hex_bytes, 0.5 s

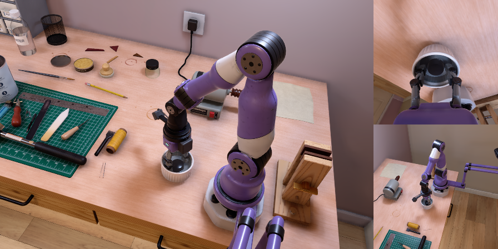R 17 658 487, 4 100 -5, 78 0 63, 41. Camera 691, 5 72 69, 100 -7 0

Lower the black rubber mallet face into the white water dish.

8017FE7028008008007F9
